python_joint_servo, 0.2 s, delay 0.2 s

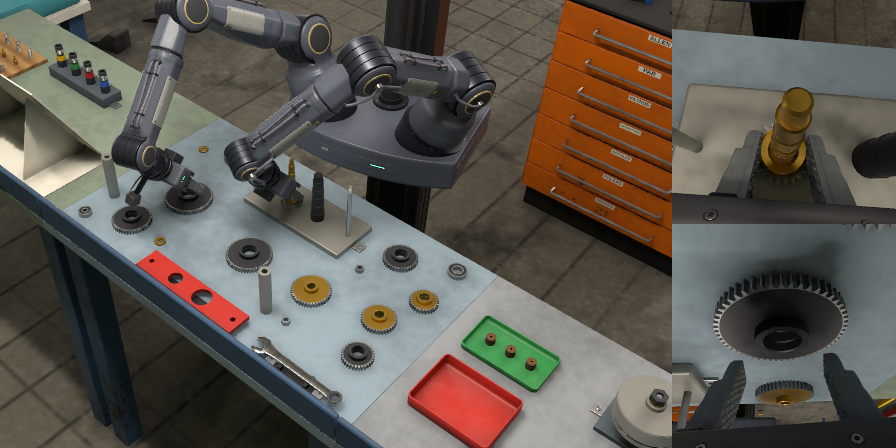R joints 15 55 4 73 -23 89 9, 433 -301 51, -62 6 -78, -10 -99 0, 61. L joints -31 72 5 73 -4 82 30, 344 -80 46, -60 15 -79, 24 97 0, 35. Torso joints 575. Base. Camera 1572 600 1246, -67 -31 -68, -44 90 3
right.servo_j([0.265, 0.955, 0.063, 1.282, -0.394, 1.548, 0.152])
right.gripper.move(0.061)
left.servo_j([-0.541, 1.250, 0.083, 1.279, -0.076, 1.426, 0.517])
left.gripper.move(0.035)
torso.move(0.575)
base.move(0.000, 0.000, 0.000)

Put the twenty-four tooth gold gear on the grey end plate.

right.servo_j([0.270, 0.980, 0.059, 1.272, -0.397, 1.530, 0.151])
left.servo_j([-0.542, 1.251, 0.082, 1.278, -0.078, 1.424, 0.516])
left.gripper.move(0.000)
